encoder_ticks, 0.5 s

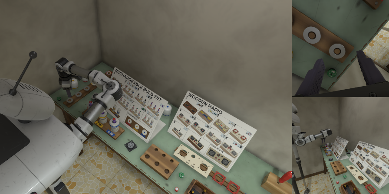R joints 4 106 -90 105 -74 87 143, 553 369 120, 0 -1 -100, -67 -74 1, 56. Torso joints 627. Base. Camera 35 -566 1199, 56 37 -74, 62 -78 7
2093,3255,1029,3244,1205,3036,3674,56,627,0,0,2048

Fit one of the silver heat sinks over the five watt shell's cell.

2057,3200,975,3234,1139,2998,3668,56,628,0,0,2048
